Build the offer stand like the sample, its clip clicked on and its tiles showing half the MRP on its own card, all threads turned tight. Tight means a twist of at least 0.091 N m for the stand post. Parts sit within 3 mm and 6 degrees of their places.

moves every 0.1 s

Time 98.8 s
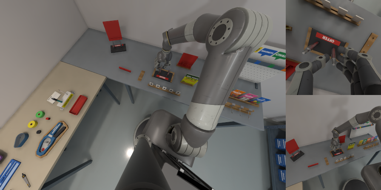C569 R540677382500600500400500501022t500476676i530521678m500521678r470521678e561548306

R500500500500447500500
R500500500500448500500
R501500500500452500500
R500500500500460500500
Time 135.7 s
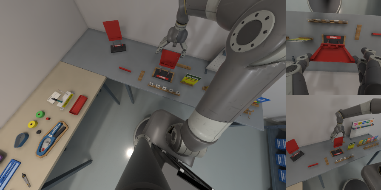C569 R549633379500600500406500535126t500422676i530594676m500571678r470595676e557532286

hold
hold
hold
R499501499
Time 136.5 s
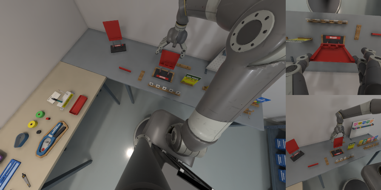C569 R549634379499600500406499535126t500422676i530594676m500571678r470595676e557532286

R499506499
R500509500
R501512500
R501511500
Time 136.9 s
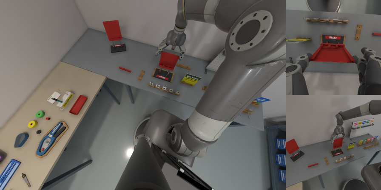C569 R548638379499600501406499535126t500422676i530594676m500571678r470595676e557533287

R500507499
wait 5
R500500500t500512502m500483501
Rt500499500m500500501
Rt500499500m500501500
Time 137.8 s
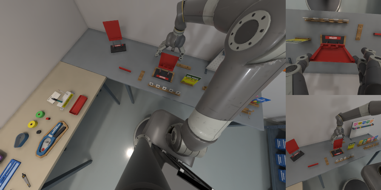C569 R548641379499600501406499535128t500421675i530594676m500572678r470595676e557533287

Rt500497500m500502500
Rt500497500m500503500
Rt500494501i500509496m500509500r500508496
Ri500519490r500517491
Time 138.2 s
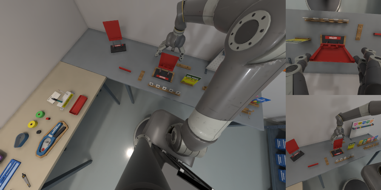C569 R548640379499600501406499535134t500418675i530594676m500575678r470596676e557533287

Rt500499501i500520489r500520487
Rt500501500i500515490r500518487
Ri500511492
R500495500i500509493r500509493
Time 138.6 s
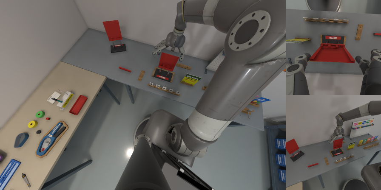C569 R548640379499600501406499535144t500415676i530616664m500582678r470618663e557533287

R500486500i500506494
R501479500
R501476499i500503498
R506473497
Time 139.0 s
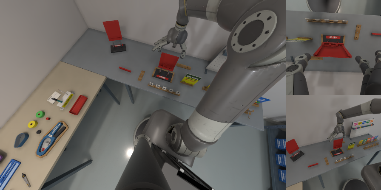C569 R549632379499600501406499535144t500415676i530624658m500582678r470624657e557532285

R516470493
R527475487
R538486482
R544499480500500500500
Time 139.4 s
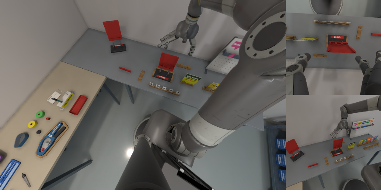C569 R560622374499600501406499534144t500416676i530625657m500582678r470624657e559528277

R546507479
R547511478501500499500r500500499
R547512478
R545514478r500501499
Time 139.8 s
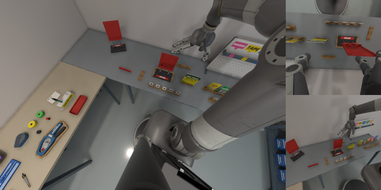C569 R578626365500600502406499534144t500415676i530625657m500582678r470623658e562526271

R543518480500500499500
R539524482
R532530485
R524535489
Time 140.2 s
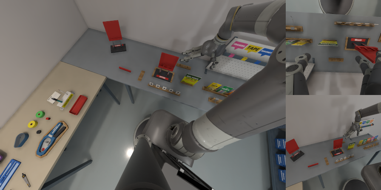C569 R598637356500600502406499534144t500415676i530625657m500582678r470625657e567527271

R516538493501500499500
R510539495
R504539497
R501535499
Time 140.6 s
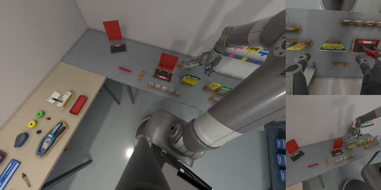C569 R603652354501600503406500534144t500415676i530625657m500582678r470625657e572530276

R500528500e504508513
R499517500
R499507499
hold
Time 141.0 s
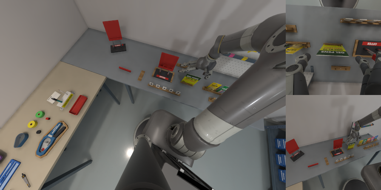C569 R603663354501600503406500534144t500415676i530625657m500582678r470625657e573532280

hold
hold
hold
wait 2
R501504501t500505500m500495500
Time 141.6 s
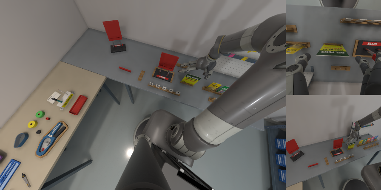C569 R603663354501600503406500534144t500415676i530625657m500582678r470625657e573532280

R501509502
R501511502m500496500
R500510501t500503500m500496500
R500507500m500496500
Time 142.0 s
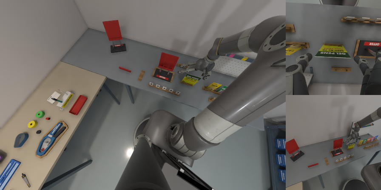C569 R603666355501600503406500534134t500420676i530625657m500577678r470625657e575534282

R500504500t500502500m500496500
R500502499t500503500m500496500
R500501499t500503500m500496500
R500500500t500503500m500495500
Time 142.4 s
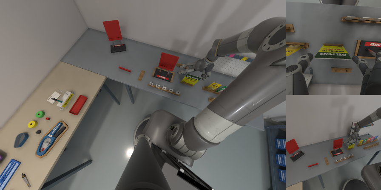C569 R603668354501600503406500534126t500423676i530625657m500572678r470625657e575534283

Rt500503500m500495500
Rt500503500m500495500
Rt500503500m500495500
Rt500503500m500495500
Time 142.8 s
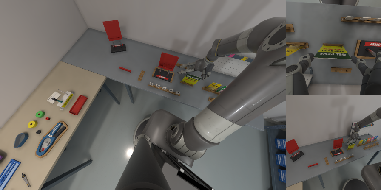C569 R603668355501600503406500534116t500427676i530625657m500566678r470625657e575534283

R500499500t500500499m500498500
R500495500t500503501i500497503m500493501r500497503
R500490499t500507501i500493506m500489501r500493506
R500482499t500508501i500493506m500488501r500493506
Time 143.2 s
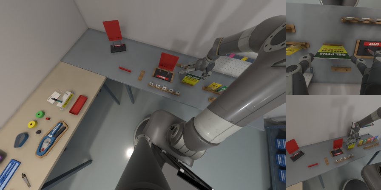C569 R603665354501600503406500534114t500427676i530620661m500564678r470621661e574533282

R500475500t500511501i500492506m500487500r500492506
R500469500i500492506r500492506
R500464500i500492506m500486500r500492506
R500462500t500509501i500492505r500492505
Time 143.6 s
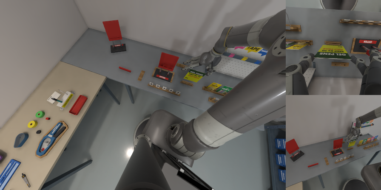C569 R603650354501600504406500534113t500428676i530611668m500565678r470611668e571529275

R500461500i500492505r500492505
R500461500i500492505r500492505
R500460500i500492505r500492505
R500460500
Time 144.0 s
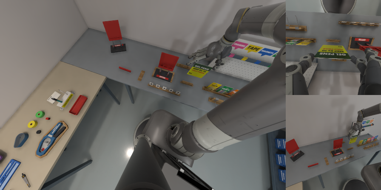C569 R603632354501600504406500534113t500428676i530601674m500564678r470601674e567526269

R500460501
R498460502499500500500
R494460503
R488460505
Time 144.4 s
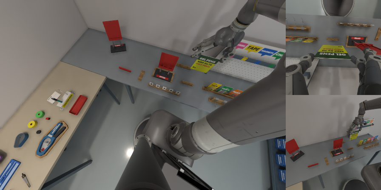C569 R601614355501600503406500534113t500428676i530599675m500564678r470599675e564524264

R483461508499500500500
R476464512
R469468515498500499500
R463472517
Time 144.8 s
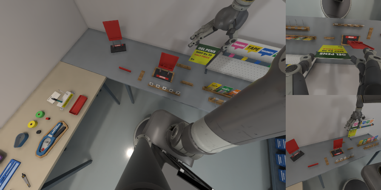C569 R590599361502600502406502534113t500428676i530599675m500564678r470599675e561524264

R458477519499500499500
R455481520498500499500
R453483521498500499500
R454486522499500499500
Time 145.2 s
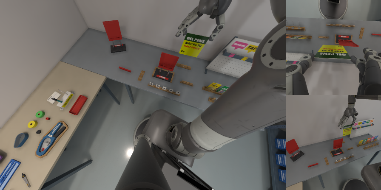C569 R569590369505600499406504534113t500428676i530599675m500564678r470599675e558525270

R455489521499500499500
R458498519499500499500
R463509517499500499500
R473518512
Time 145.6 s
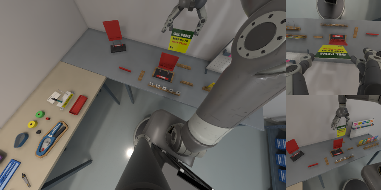C569 R552591377507600497406507534113t500428676i530599675m500564678r470599675e555529280

R483521507500500500500
R492518503
R497513501
R500507500
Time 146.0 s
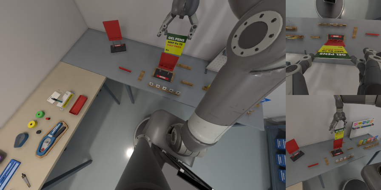C569 R548598378507600497406507534113t500428676i530599675m500564678r470599675e554530282

hold
hold
hold
hold
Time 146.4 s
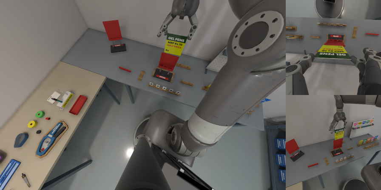C569 R548598379506600498406507534113t500428676i530599675m500564678r470599675e554530282

hold
hold
hold
R499501500
R498504499
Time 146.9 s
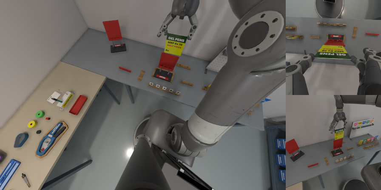C569 R548598379506600498406507534113t500428676i530599675m500564678r470599675e554530282

R498507499
R500508500
R501505502
R502502503
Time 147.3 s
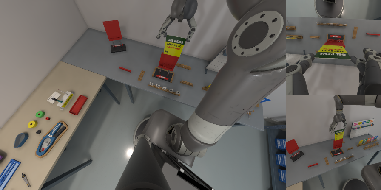C569 R548601379506600497406507534113t500428676i530599675m500564678r470599675e554530282

R502500504
R501499504
R499499503
R497500502
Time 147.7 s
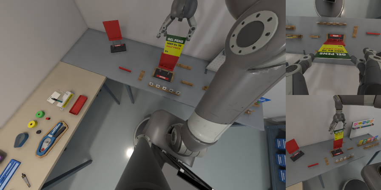C569 R548601380506600497406507534113t500428676i530599675m500564678r470599675e555531284

R496500502
R496500501
R499502500500500501500
R502503498501500503500
